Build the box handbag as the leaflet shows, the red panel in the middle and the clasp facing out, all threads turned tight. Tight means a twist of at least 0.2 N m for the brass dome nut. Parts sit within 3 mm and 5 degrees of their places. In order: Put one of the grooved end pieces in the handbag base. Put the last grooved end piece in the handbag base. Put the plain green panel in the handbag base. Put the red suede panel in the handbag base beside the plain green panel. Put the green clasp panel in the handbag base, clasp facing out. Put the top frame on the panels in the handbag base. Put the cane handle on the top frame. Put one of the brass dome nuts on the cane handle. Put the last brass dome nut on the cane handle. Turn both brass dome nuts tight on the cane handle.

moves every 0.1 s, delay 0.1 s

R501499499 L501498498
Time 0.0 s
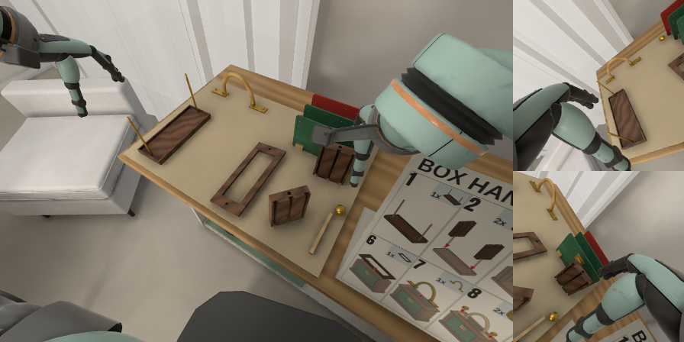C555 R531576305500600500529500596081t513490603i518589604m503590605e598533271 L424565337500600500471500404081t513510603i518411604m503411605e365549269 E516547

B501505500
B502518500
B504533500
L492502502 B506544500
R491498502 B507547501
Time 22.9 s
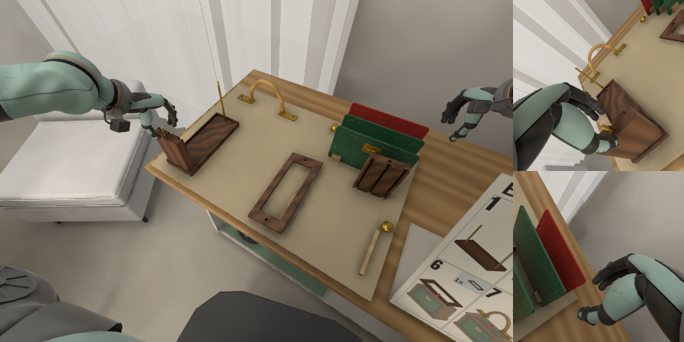C555 R592593333500600500521500598038t512514605i518565605m504565605e621546243 L438595347501600501445502417035t513484605i517437606m503437606e371535278 E516547

L500488499
hold
hold
hold
B500502499
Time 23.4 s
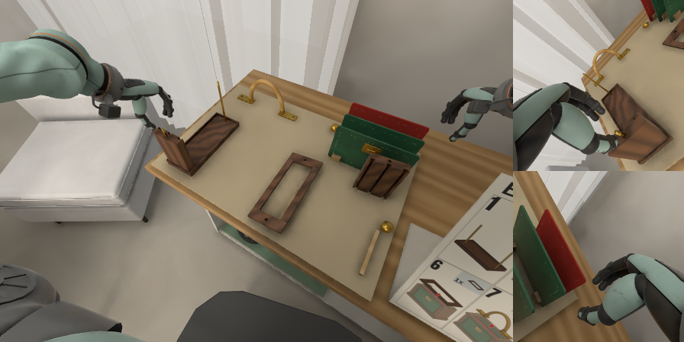C555 R592593333499600500521500598038t512514605i518565605m504565605e621546243 L438591347501600501445501417034t513485605i517437606m503438606e371534278 E516547

B501509497
B503518493
B505527489
B506535486
B507543484
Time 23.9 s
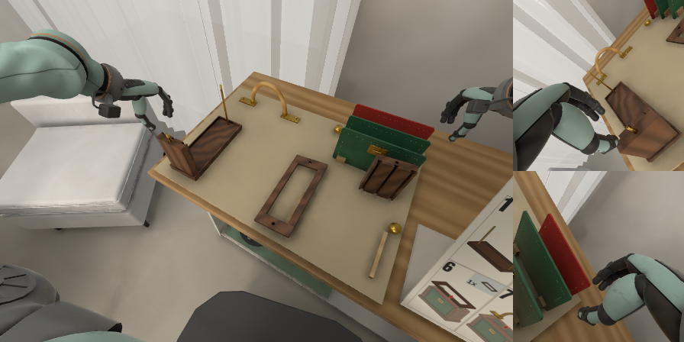C555 R591593334499600500521500598038t512514605i518565605m504565605e619546244 L438591347500600501445501417034t513485605i517437606m503438606e370534278 E516547

B508550481
B510556478
B511560476
B511563475
B512566474
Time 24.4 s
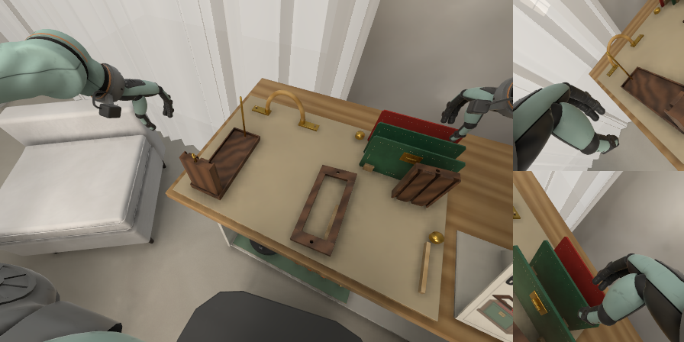C555 R592593334499600501521500598038t512514605i518565605m504565605e623546243 L438591347501600501445501417034t513485605i517437606m503438606e374534275 E516547

B512567474
B512566474
B511564475
B511561476
B510556477
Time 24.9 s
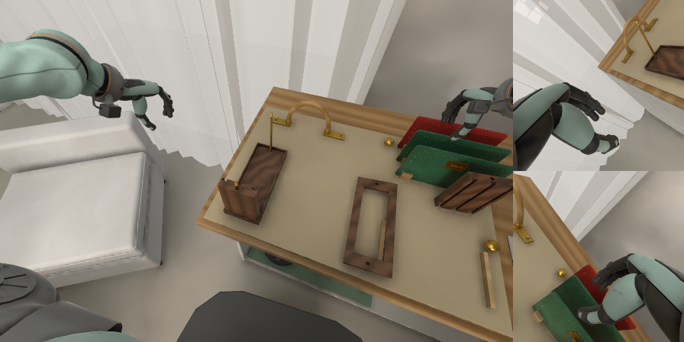C555 R592593334500600500521500598038t512514605i518565605m504565605e621546243 L438591347501600501445501417034t513485605i517437606m503438606e372534278 E516547

B509550480
B508544483
B506537486
B504528489
B503519492
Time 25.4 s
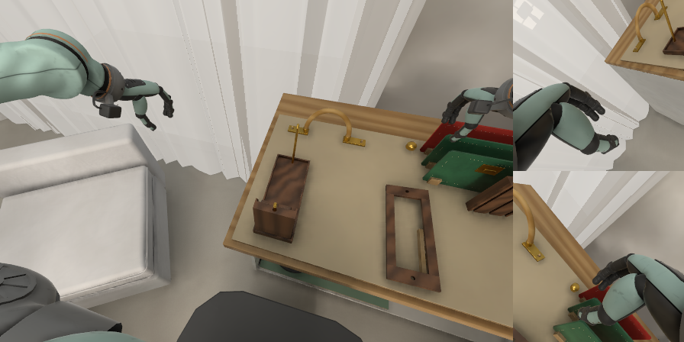C555 R593593333500600500521500598038t512514605i518565605m504565605e622546242 L439591347501600501445501417034t513485605i517437606m503438606e373534277 E516547

B502510496
hold
hold
hold
hold
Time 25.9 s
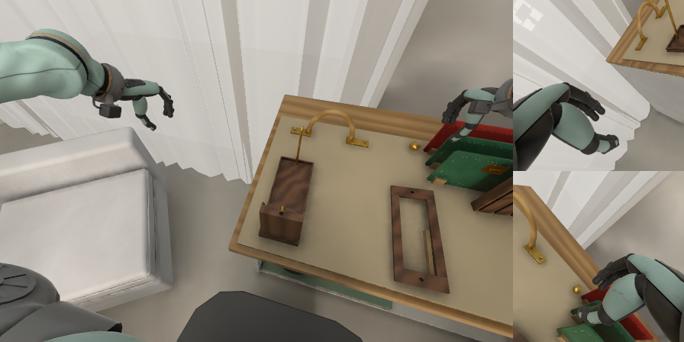C555 R592593333499600500521500598038t512514605i518565605m504565605e620546243 L438591347501600501444501417034t513485605i517437606m503438606e371534278 E516547

hold
hold
hold
hold
R508500493
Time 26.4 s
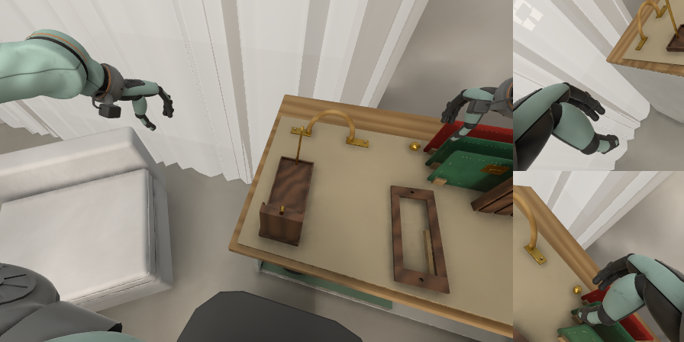C555 R592593333500600500521500598038t512514605i518565605m504565605e621546243 L438591347501600501445501417034t513485605i517437606m503438606e371534278 E516547

R517502487
R525504481
R531505477
R535506475
R536506474
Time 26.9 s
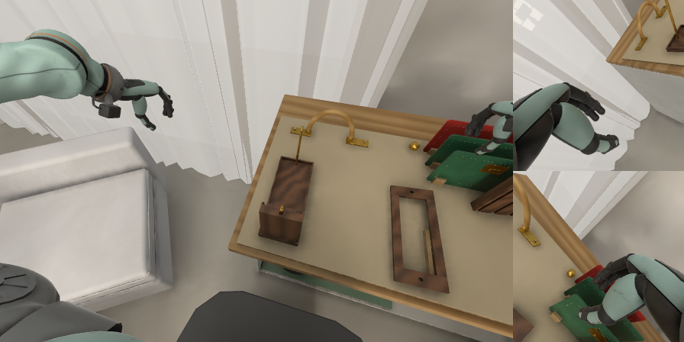C555 R604595325500600501521499598038t512514605i518565605m504565605e624545233 L438591347501600501445501417034t513485605i517437606m503438606e371533278 E516547

R536506474
R536506474499499500500
R534506476
R531505478500500499500
R523504483
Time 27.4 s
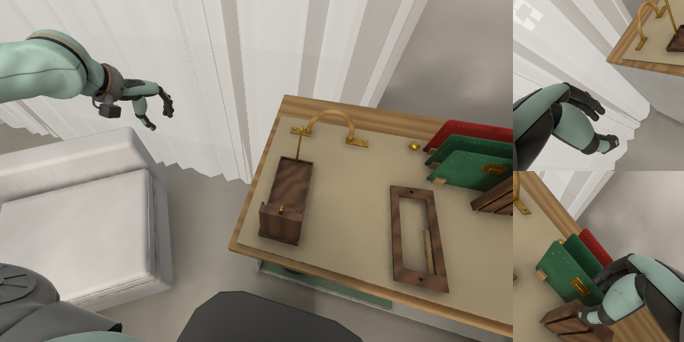C555 R625600310500600500520500598038t512514605i518565605m504565605e626541215 L438591347501600501445501417034t513485605i517437606m503438606e371534278 E516547

R515502488
R507500494
hold
hold
hold
hold
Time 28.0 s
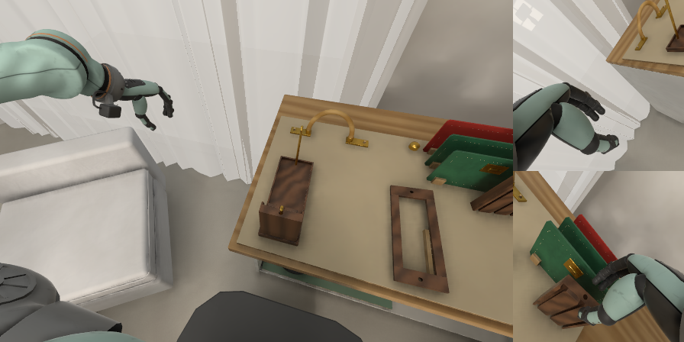C555 R629601307500600500520500598038t512514605i518565605m504565605e626540212 L438591347501600501445501417034t513485605i517437606m503438606e371534278 E516547

R499508499
R499518499
R499520500
R499517499
R500510499
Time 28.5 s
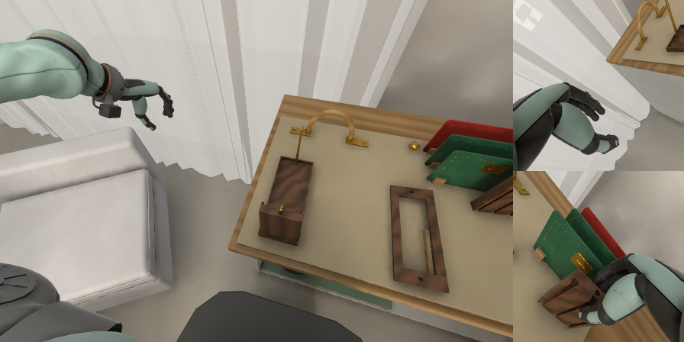C555 R629609307500600500520500598038t512514605i518565605m504565605e626543213 L438591347501600501445501417034t513485605i517437606m503438606e371534278 E516547

R500502499500500500500
hold
Rt500504500i500497500m500497500
Rt500506500i500495500m500495500
Rt500506500i500495500m500495500
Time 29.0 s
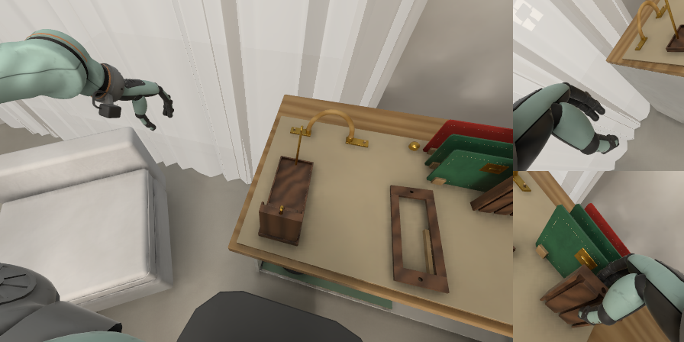C555 R629610307500600500520500598033t513517605i518562605m504562605e626544214 L438591347501600501445501417034t513485605i517437606m503438606e371534278 E516547

Rt500506500i500495500m500495500
Rt500505500i500495500m500495500
Rt500505500i500495500m500495500
Rt500505500i500495500m500495500
Rt500501500i500494500m500495500
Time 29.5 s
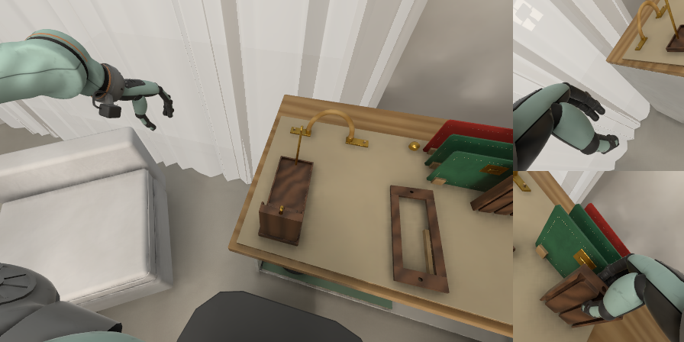C555 R629610307500600500520500598020t513523605i518555606m504555606e626544214 L438591347501600501445501417034t513485605i517437606m503438606e371534278 E516547

Rt500504498i500498499m500499499
Rt501509497i500497498m500499498
Rt501514496i500495498m500498499
Rm500497499
Rt501511497i499493498m500496499
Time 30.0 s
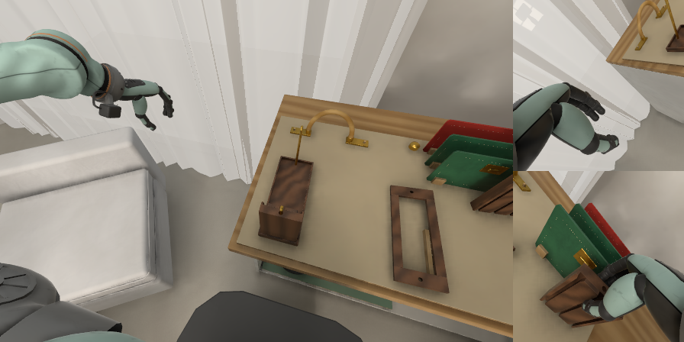C555 R629610307500600500520500598018t513525604i518555605m503555605e626544214 L438591347501600501445501417034t513485605i517437606m503438606e371534278 E516547

hold
hold
Ri500493498
hold
hold
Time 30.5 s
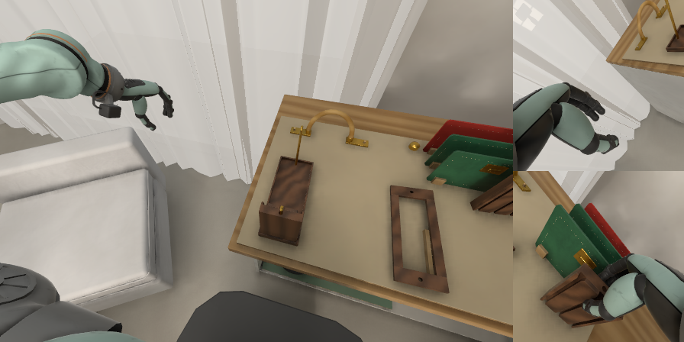C555 R629610307500600500520500598017t513525604i517555605m503555605e626544214 L438591347501600501445501417034t513485605i517437606m503438606e371534278 E516547

hold
hold
Lt500501500i501498500m500499500
Lt500507501i501491501m501494501
Lt500517501i501485501m501485501
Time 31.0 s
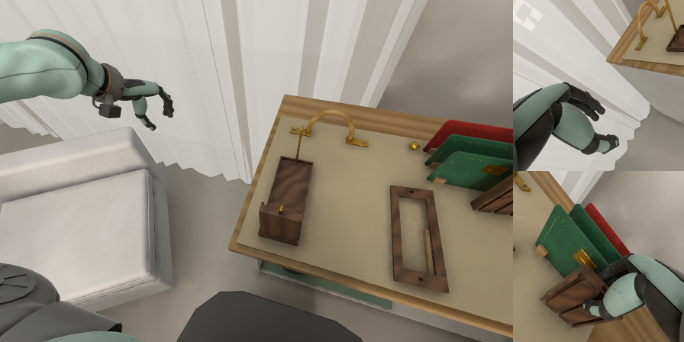C555 R629610307500600500520500598017t513525604i518555605m503555605e626544214 L438591347501600501445501417038t513486605i518434606m503436606e371534278 E516547

Lt500523499i502479499m502478500
Lt500519498m502479499
Li501489497
hold
hold
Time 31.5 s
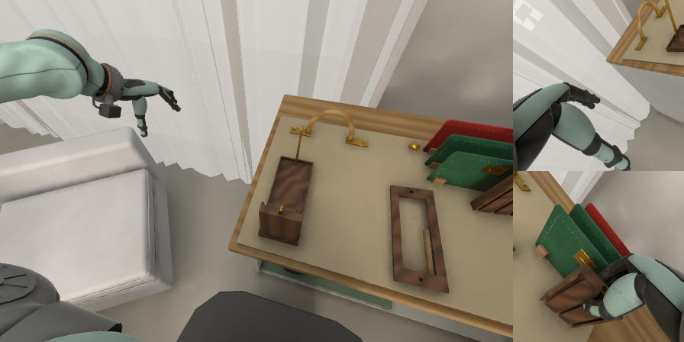C555 R629610307500600500520500598017t513525604i518555605m503555605e626544214 L438591347501600501445501417081t513509604i520413605m505411606e371534278 E516547

hold
hold
hold
hold
hold
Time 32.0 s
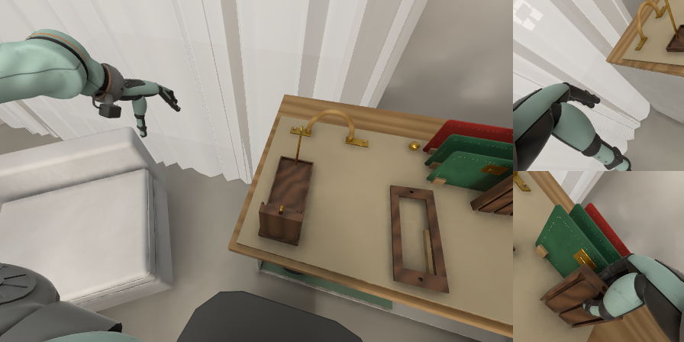C555 R629610307500600500520500598017t513525604i518555605m503555605e626544214 L438591347501600501445501417081t513510603i520413605m506411606e371534278 E516547

hold
hold
hold
hold
hold
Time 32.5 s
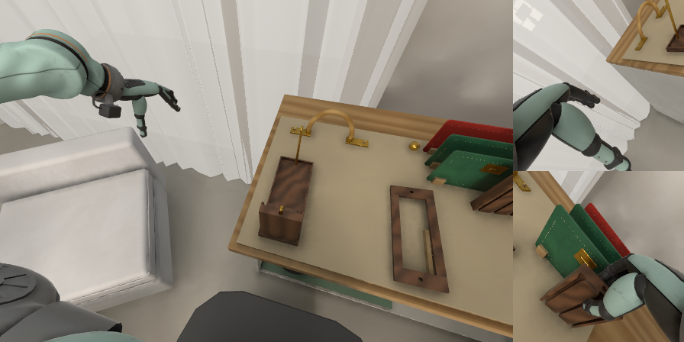C555 R629610307500600500520500598017t513525604i518555605m503555605e626544214 L438591347501600501445501417081t513510603i520413605m506411606e371534278 E516547

hold
R496487500 Lt500491501i500504500m500504499
R491477502 Lt500486501i500509500m500510499
R480473505t500510497 Lt500485501i500510500m500512500
R468472508 Lt500488500m500513500
R461470511500501501500 Lt500488500i501507499m500513500
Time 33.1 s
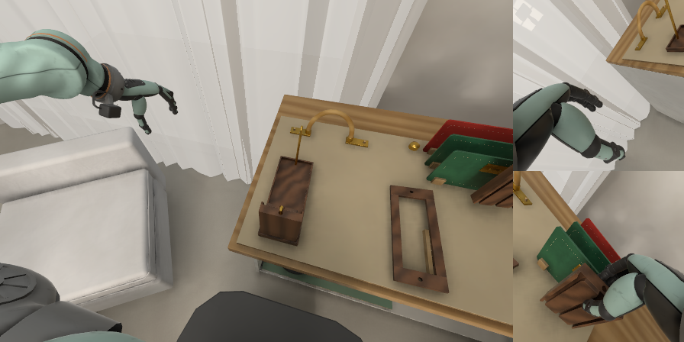C555 R623601309500600500520500598017t513525604i518555605m503555605e626541214 L438591347501600501445501417061t513496605i519424606m506421605e371534278 E516547

R460469512 Lt500487500i501510500m500512500
R459469512e497495521 Lt500494500i500511500m500512500
R459469511 Lt500496500i500511500m500505500
R458471511500500500500 Lt500497500i500505500m500505500
R457475512 Li500504500m500503500
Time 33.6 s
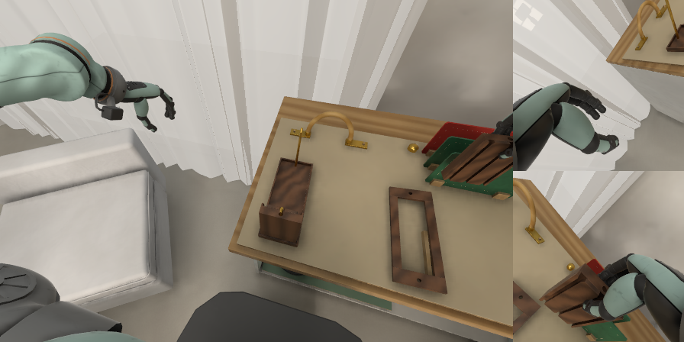C555 R601587317500600500522500598017t512525604i518555605m503555605e625540224 L438592348500600501445501417034t513484605i520438606m506437605e371535279 E516547

R455477513500501500500 Lt500499500m500501500
R453480514 Lt500495499i500505499m500503499
R453484514500501500500 Lt500499500i500501500m500501500
R452488513
R451489513500501501500 Li500498500
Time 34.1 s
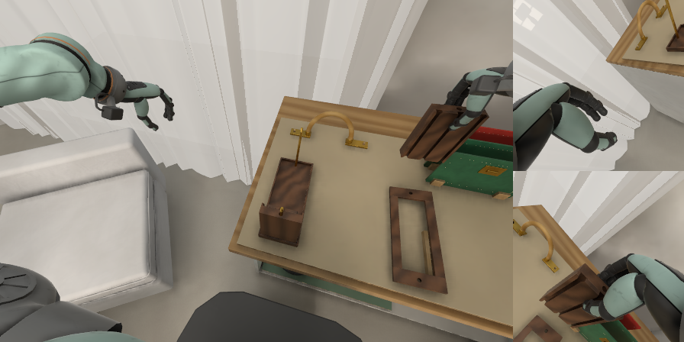C555 R572576326500600499523501597017t512525604i518555605m503555605e618538248 L438592347501600501445501417027t513481604i520441605m505440605e371535278 E516547

R452490513
R452491513501501500500
R451491513501501500500
R451490513500501500500
R452490513500501500500
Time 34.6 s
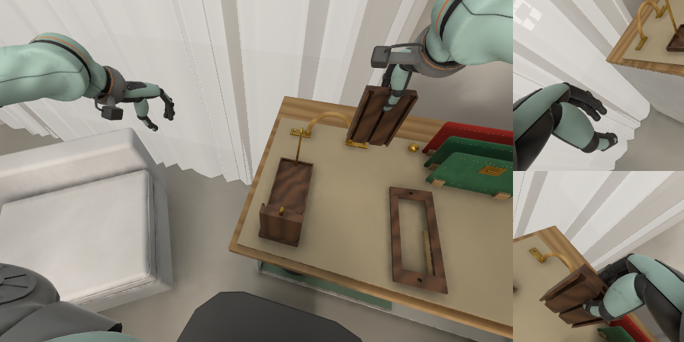C555 R545572334500600499526501597017t512525604i518555605m503555605e601533268 L438592347501600501445501417028t513481605i520440605m505440605e371535278 E516547

R453490513501501501500
R454491513501501501500
R459492511
R466494509501501500500
R477500506
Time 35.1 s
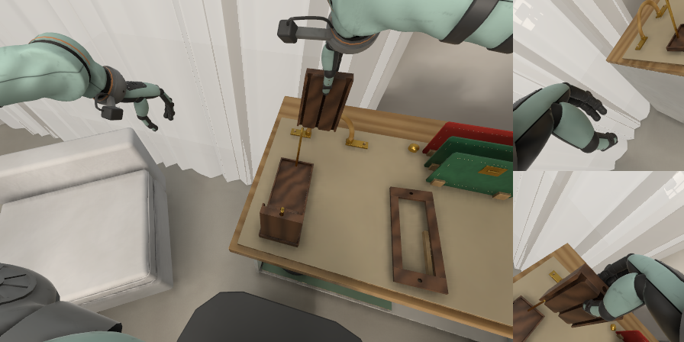C555 R522568342500600499528501596017t512525604i518555605m503555605e580528281 L438592347501600501445501417028t513481605i520440605m506440605e372535278 E516547

R487505502
R496505500500500501500
hold
hold
hold
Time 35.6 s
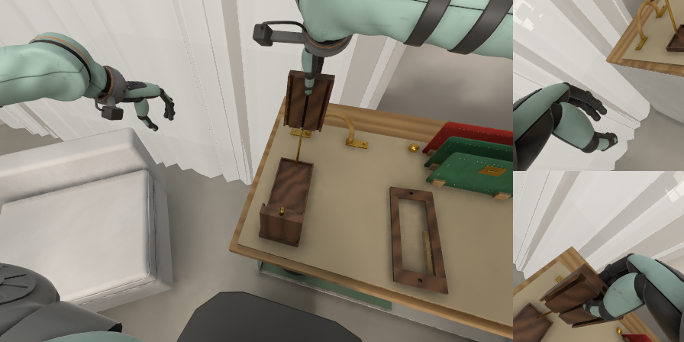C555 R518570343499600499528501596017t512525604i518555605m503555605e576529282 L438592347501600501444501417028t513481605i520440605m506440605e372535278 E516547

hold
hold
hold
R502498498t501510498m500495498
hold
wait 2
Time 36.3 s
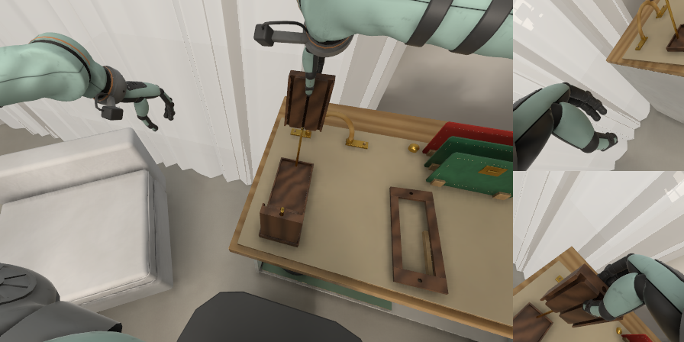C555 R518570343499600499528501596017t512525605i518554605m503555605e577529282 L438592347501600501445501417028t513481605i520440605m505440605e372535278 E516547

hold
R501500499501501500500
R501502499501502500500
R501504499500502500500
R500504498
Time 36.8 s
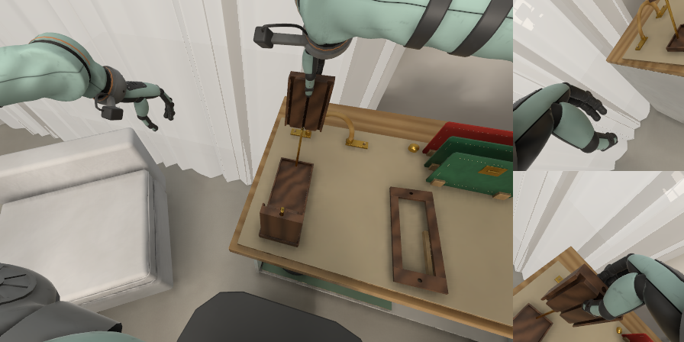C555 R518571343499600500530501595017t512525605i518554605m503555605e577530283 L438592347501600501445501417028t513481605i520440605m505440605e372535278 E516547

R500504498
R501503498
R501503498
R501504499
R501504499
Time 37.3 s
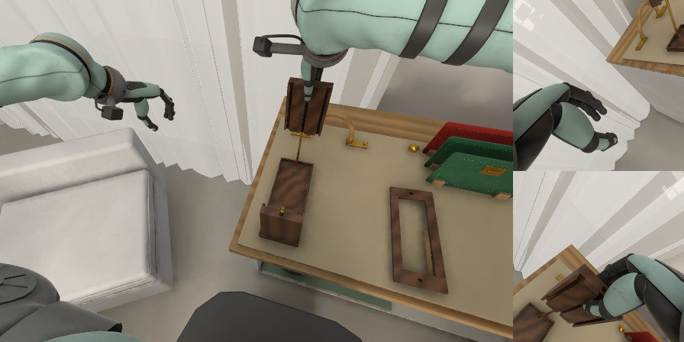C555 R518574343499600499530501595017t512525605i518554605m503555605e577531283 L438592347501600501445501417028t513481605i520440605m505440605e372535278 E516547

R501504498
R501503498
R501503498
R501498499
hold
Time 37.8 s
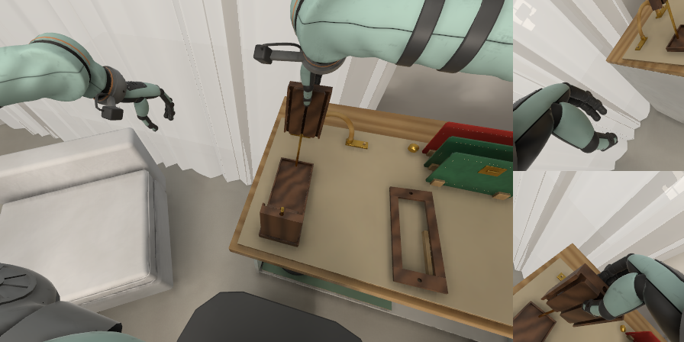C555 R518576343499600500530501595017t512525605i518554605m503554605e577532283 L438592347501600501445501417028t513481605i520440605m505440605e372535279 E516547

hold
hold
hold
hold
R500497499
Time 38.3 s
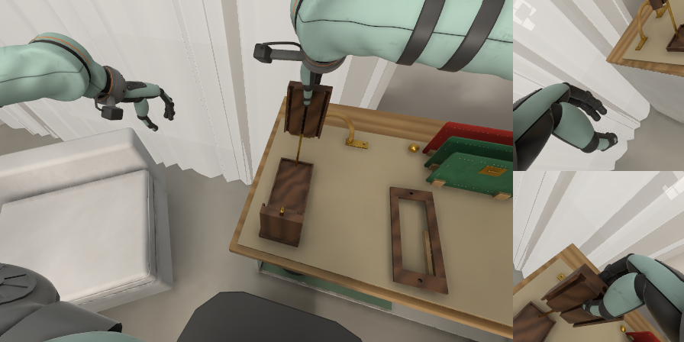C555 R518576343499600499530501595017t512525605i518554605m503555605e577532283 L438592347501600501445501417028t513481605i520440605m505440605e372535278 E516547

R500496499
hold
R500497498500499500500
R500498497
R500501498
